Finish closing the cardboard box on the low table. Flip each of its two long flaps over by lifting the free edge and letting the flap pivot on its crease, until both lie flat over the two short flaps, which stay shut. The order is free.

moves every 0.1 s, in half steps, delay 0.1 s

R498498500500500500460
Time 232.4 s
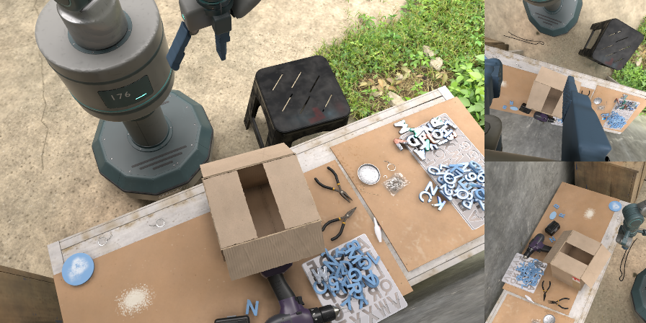C565 R486658386500600500592500540090e414549430

R496500496500502500460
R495504488502504502460
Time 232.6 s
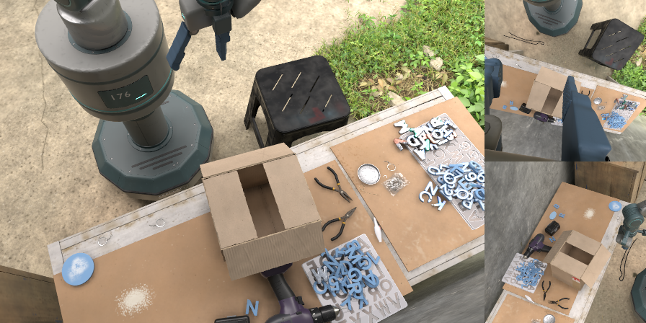C565 R486658386500600500592500540090e414549430

R493514472504512502500
R490524452508520502460
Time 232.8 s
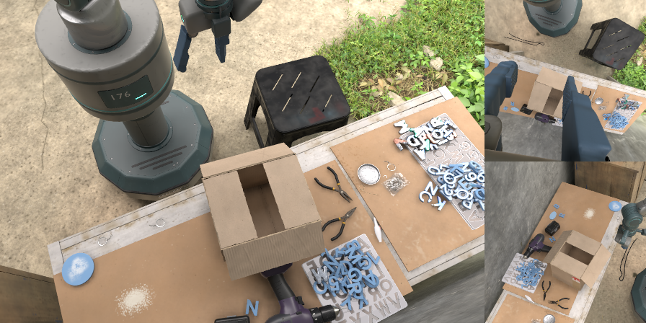C565 R485659385500600501592500539074e415549429

R487530443512528501460
R487532441514532501460
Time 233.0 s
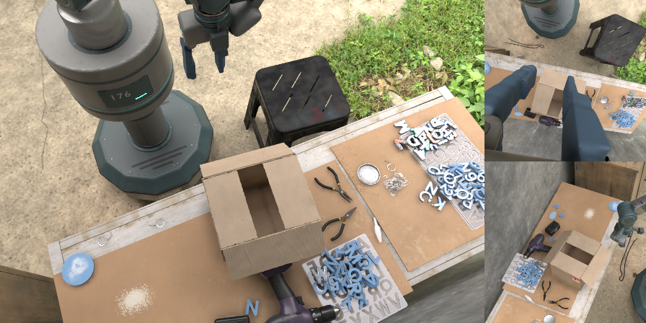C565 R484662379499600505595499530040e418550426

R487532443516534501471
R487532443516536499500
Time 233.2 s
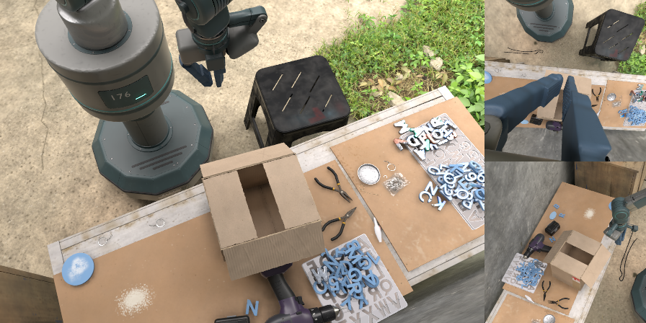C565 R484666373500599511598499519002e422551420

R487532441516536497500
R489532440516536497500
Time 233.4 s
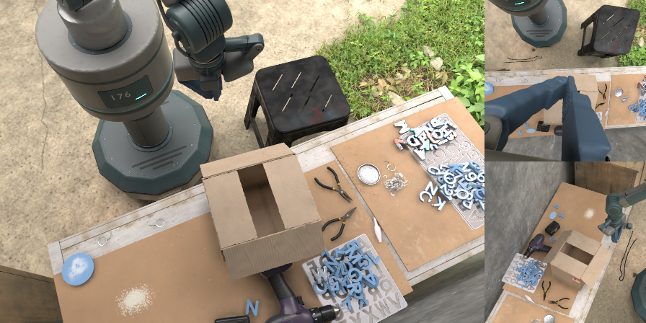C565 R483669367502599517600497506000e425553414

R489534438516534497500
R489536438516534495500
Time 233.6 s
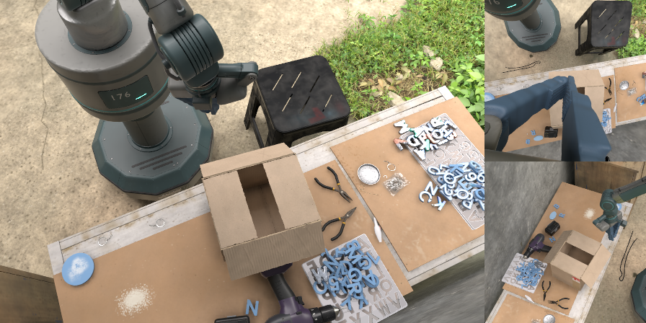C565 R482673360505597522600497493000e427556408

R489538436516534495500
R491538434514536493500
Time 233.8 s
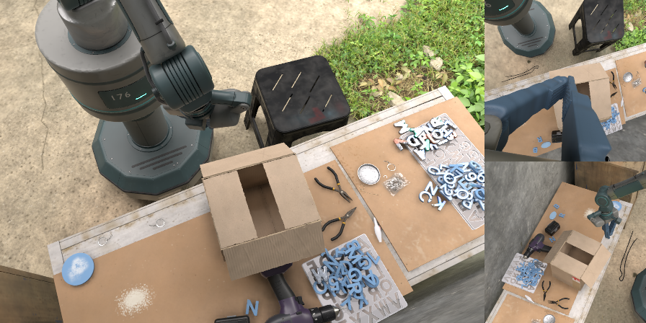C565 R481676355508596526599496484000e429559400

R491540434514536493500
R491540432516534493500
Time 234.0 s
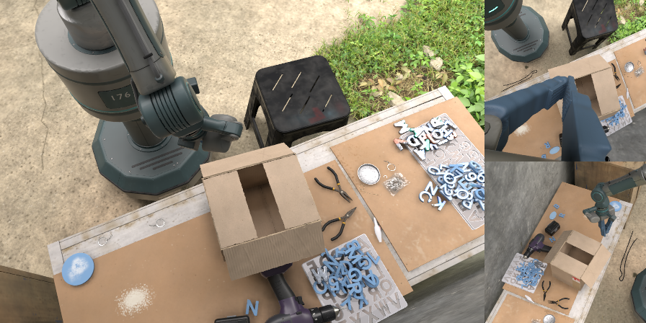C565 R480681347515594531595495468000e430563393

R491542430516534491500
R491544428516534489500
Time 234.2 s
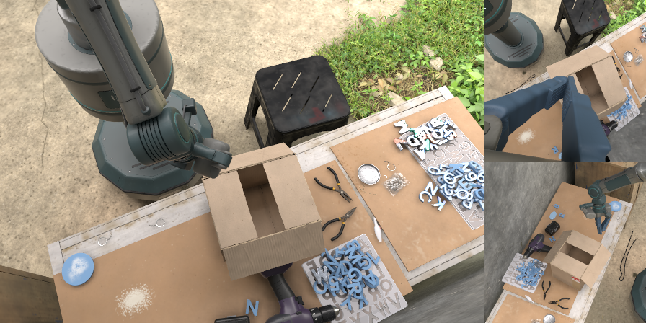C565 R479684341519592534591496460000e430567386

R491546428514534489500
R493548426514534489500
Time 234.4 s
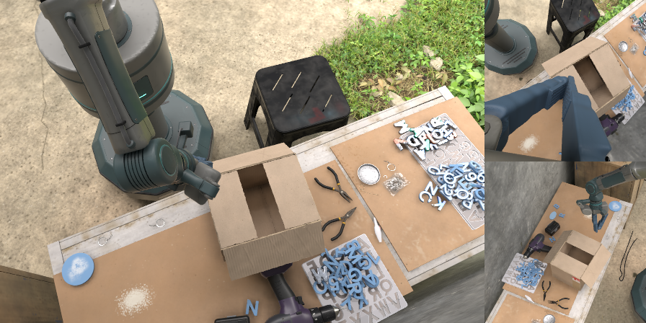C565 R479689334527589537586495448000e429572378

R492552424513534487500
R492554422513534487500
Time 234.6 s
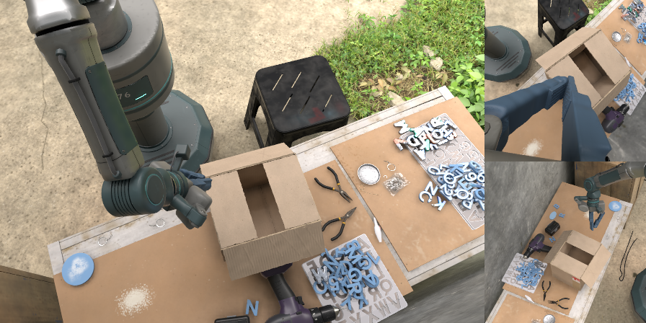C565 R478694326534586538579496438000e428578370

R492556420513534485500
R494560420513534485500
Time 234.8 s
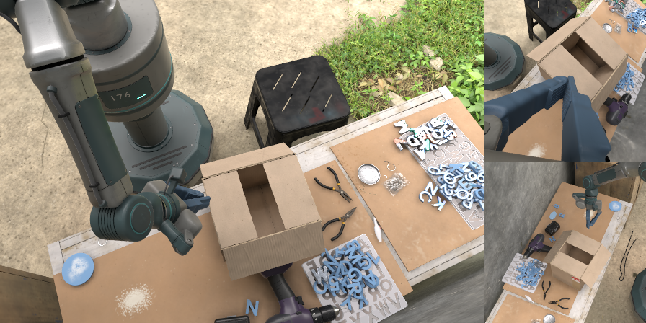C565 R477701316544581537568496427000e426586363

R494564420513534483500
R496568418511534483500
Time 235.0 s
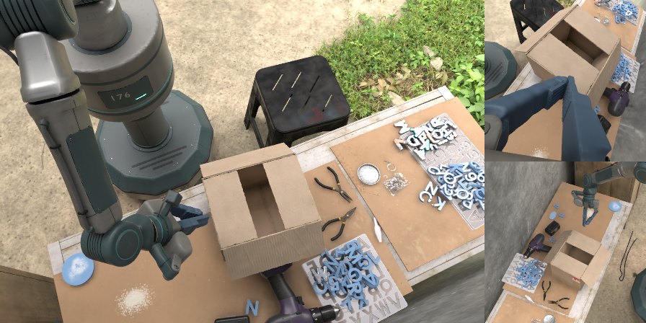C565 R477708307553577536559497419000e424594356

R496574420511532481500
R498580422511532481500
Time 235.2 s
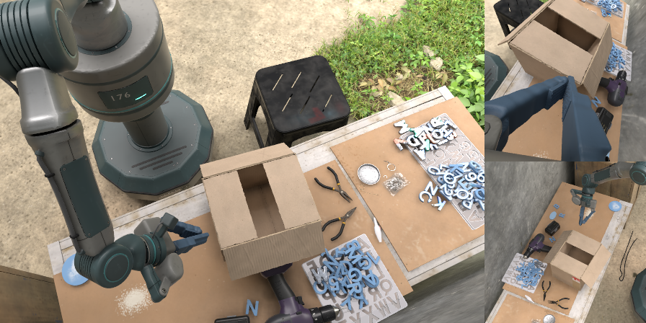C565 R476713301559573534552498414000e421604349

R501586428509530482500
R505590438509528482500
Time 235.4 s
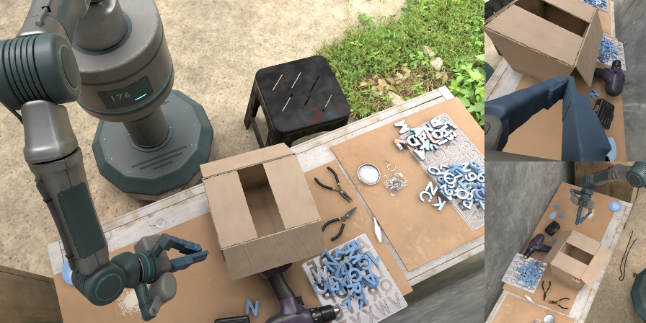C565 R476724290569566529540499408000e418615344

R510584455507522484500
R513572475503512488500
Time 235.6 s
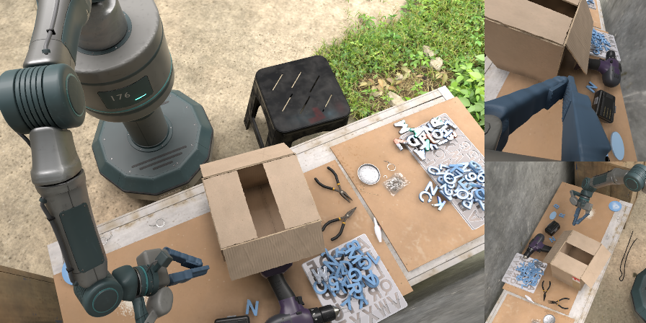C565 R476733284575561525531501405000e416628340

R514548491500506494500
R512526499
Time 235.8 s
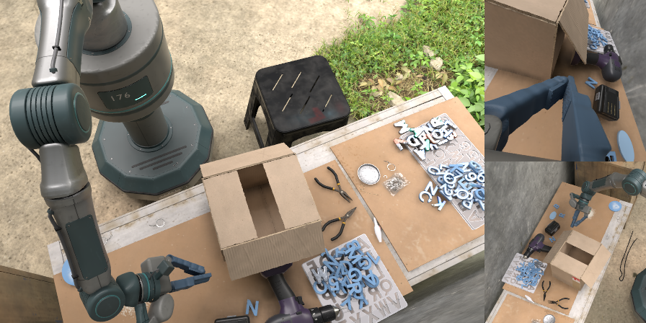C565 R477740282578557524529501404000e415638338

R508508502
hold
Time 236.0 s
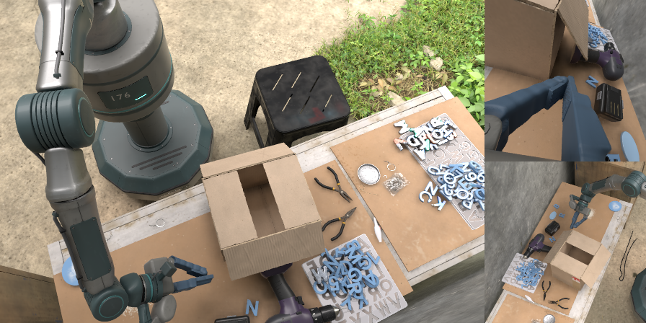C565 R478742282579557523528501404000e416642337

hold
hold
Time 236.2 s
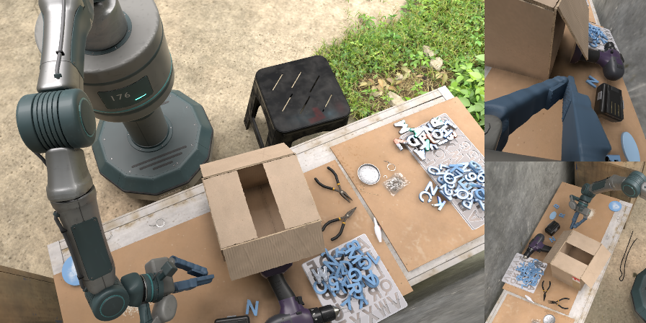C565 R478743282579557523527500404000e416642337

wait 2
R502496504
R502496506
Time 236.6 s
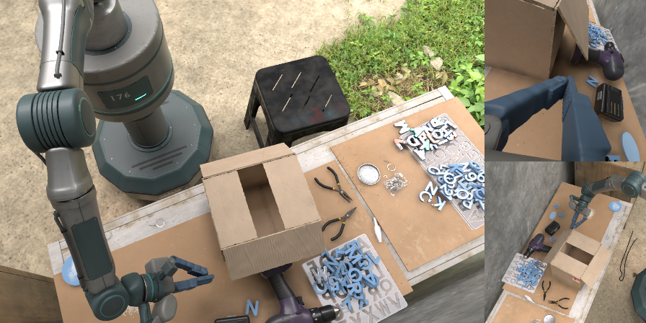C565 R479743282579557523527500404000e416642337

hold
hold
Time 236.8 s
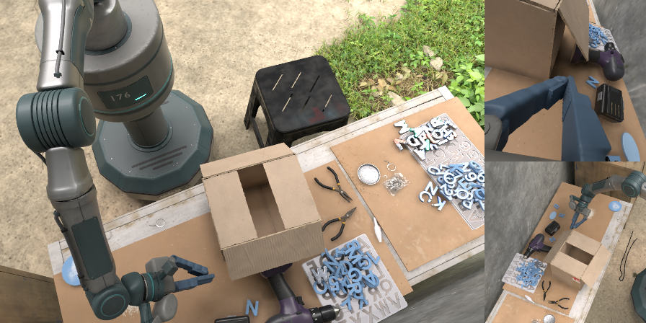C565 R479742282579557523527500404000e416641338

hold
R514502501
R532510505
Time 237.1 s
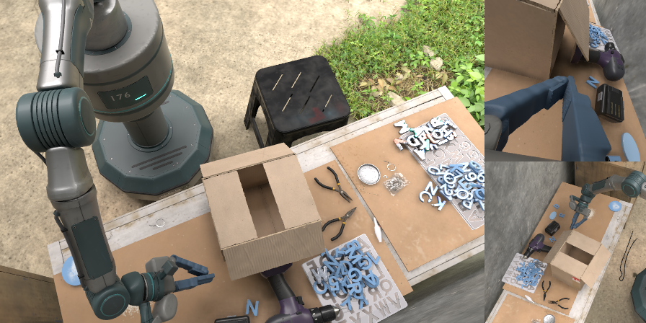C565 R479742282579557523527500404000e416641338

R553518510500498500500
R563522513
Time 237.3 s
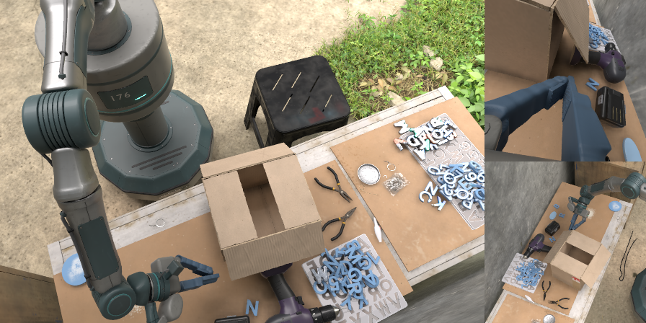C565 R483744283579557523528500404000e418643338

R563518515
R553510514
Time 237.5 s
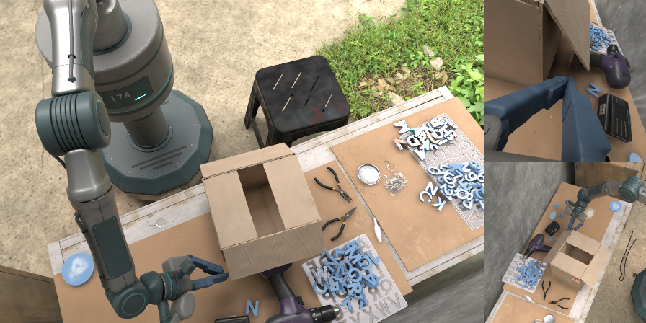C565 R488746284578557524529500404000e422646338

R534490502
R516470491
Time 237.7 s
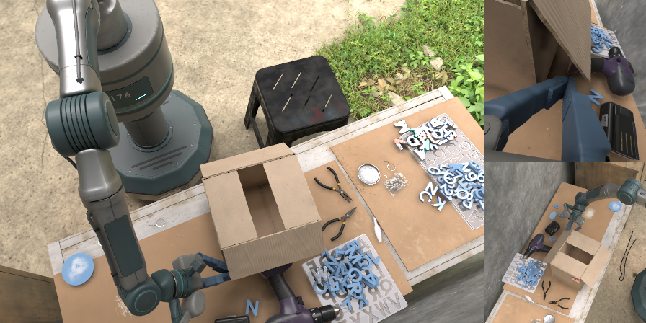C565 R495748285578557524529500404000e425647339

R507456482
R507448478
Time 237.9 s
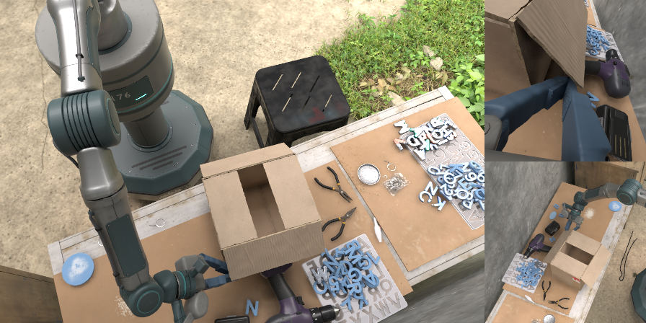C565 R496746284578557523528500404000e426647339

R509444476
R507436476
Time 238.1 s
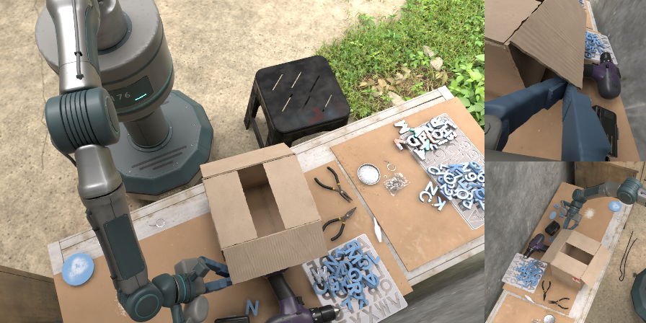C565 R497739281579557523528500404000e426645339

R505428480498502502500
R503422488498504504500
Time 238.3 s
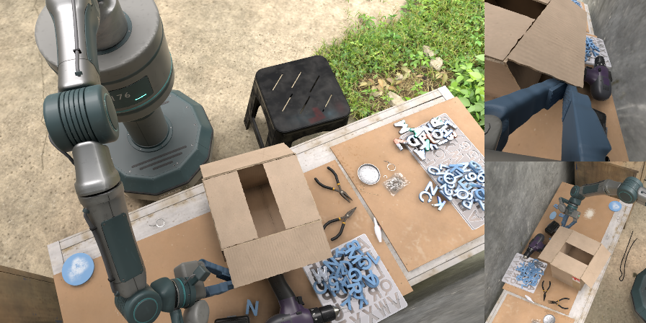C565 R497733278578557523528500404000e426643339

R502422502496508510500
R499426512493512514500
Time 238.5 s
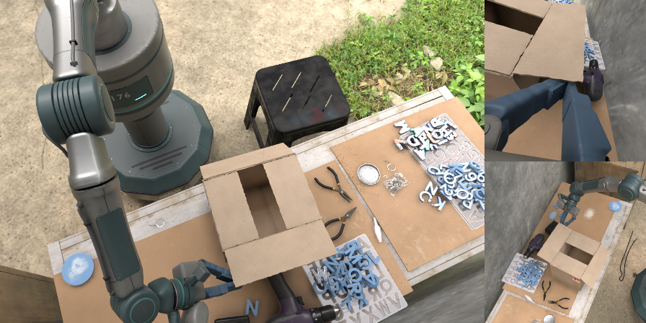C565 R498727277578559522527500404000e426637340

R495428528491514516500
R492434540489512517500
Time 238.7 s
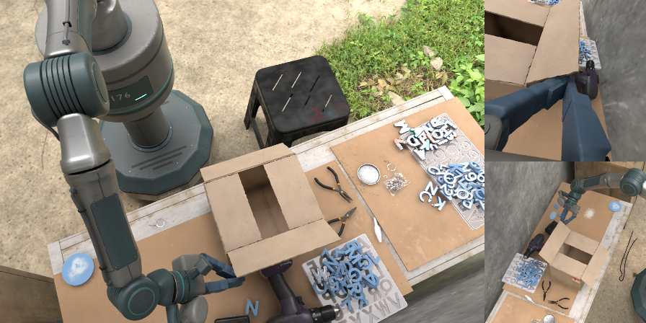C565 R498720278576563517523499403000e427625343

R488444553491510518500
R487452561495508518500
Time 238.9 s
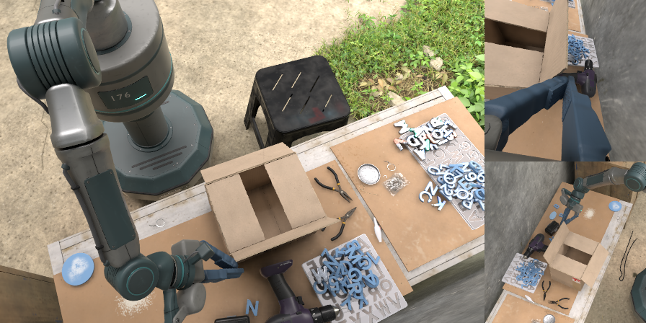C565 R497713282573567511518496402000e427612347

R487460567495508518500
R489466569495510520500
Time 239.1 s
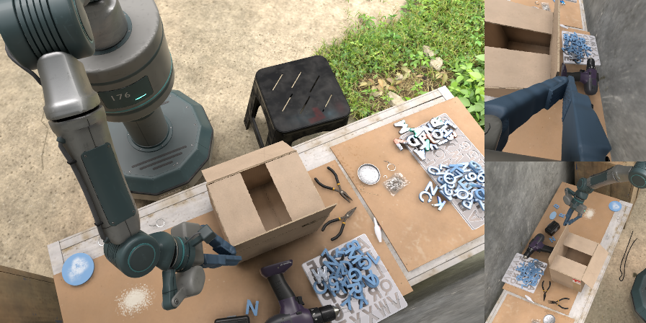C565 R495707289568573506514495401000e428601353

R493482572491512526500
R497498572489512531500
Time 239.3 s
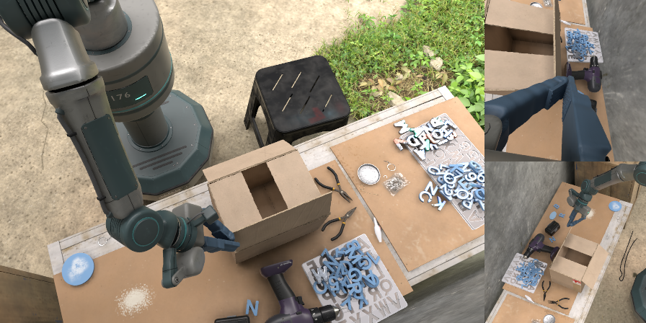C565 R494704296563578502511493401000e428591359

R503518570485510531500
R507530564483510529500
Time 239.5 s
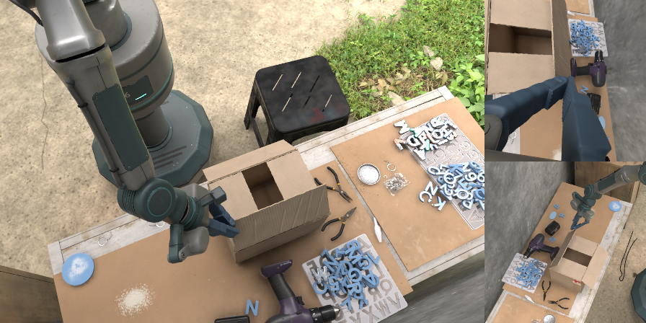C565 R494705303554584495507490401000e431584366

R507544556481508527500
R504548544481508525500
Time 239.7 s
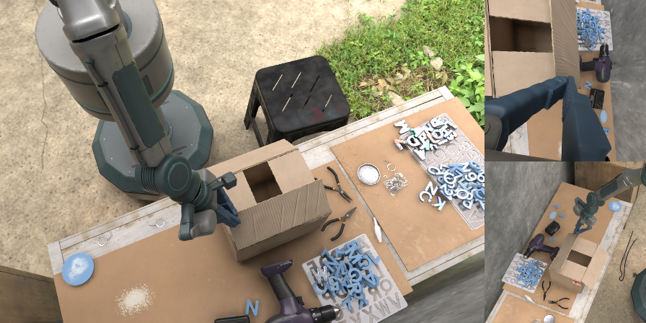C565 R494709309545588488505484401000e434580371

R499546528483506521500
R497538516487506515500
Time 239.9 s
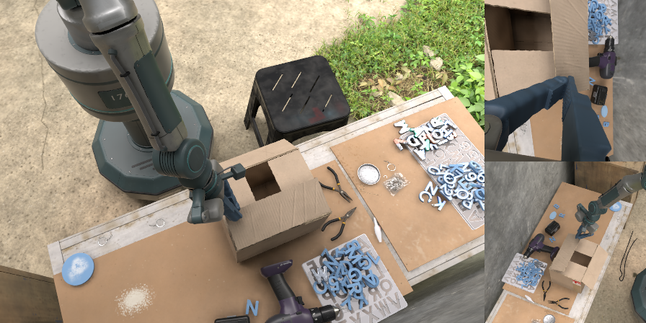C565 R495713313539590482504479402000e439580374

R494528510492504508500
R494520506496502506500
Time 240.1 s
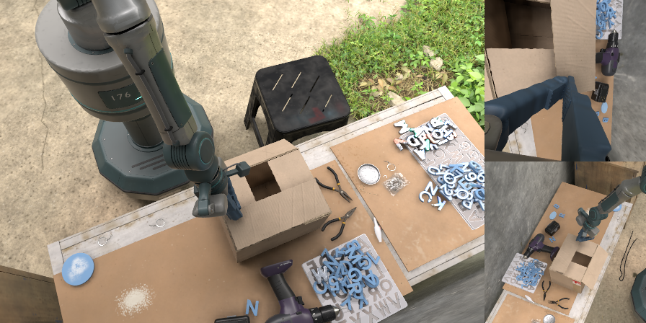C565 R495718314532592476503474404000e442581375

R496510504
hold
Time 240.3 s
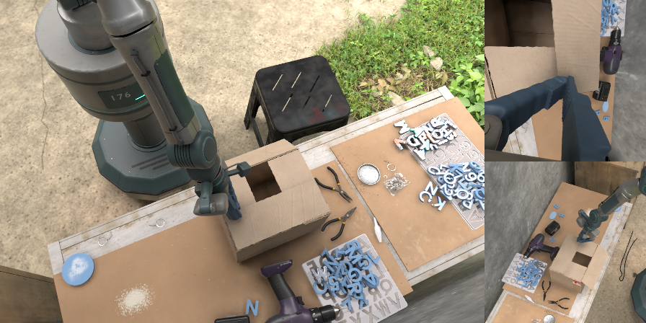C565 R494720315531592475503473404000e443582375

hold
R498486506498500498500
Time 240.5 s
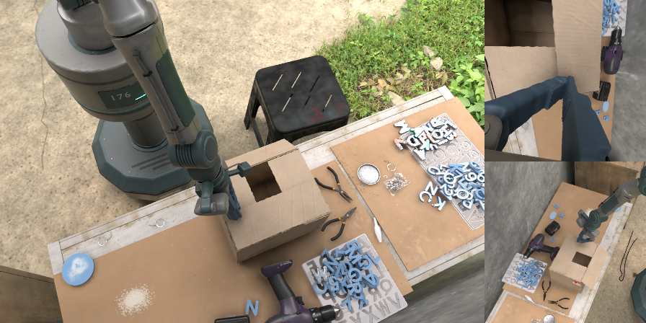C565 R494720315530592475503473404000e444582375

R499474512496502498500
R499464532490508500500
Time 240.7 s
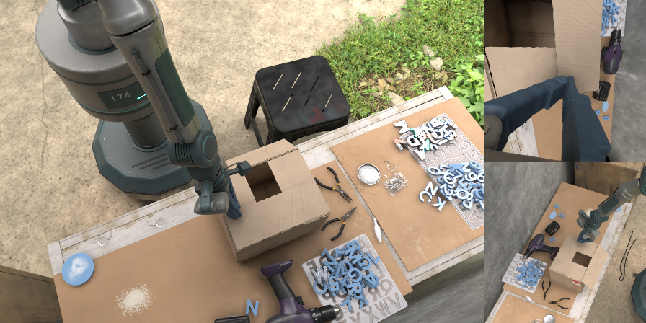C565 R494719315531592474503472404000e444581376

R499464554484512505500
R498472582476514507500
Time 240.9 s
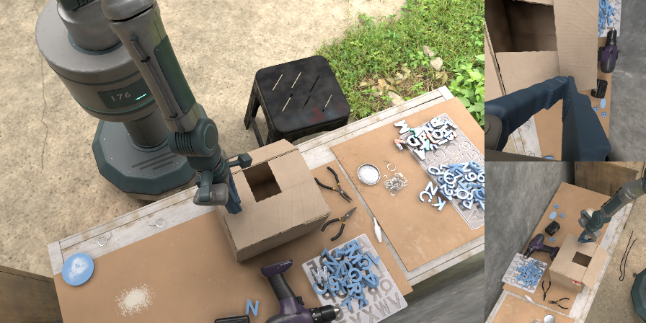C565 R494715319529591470500468405000e443578379

R499484600470516509500
R499498612468514509500
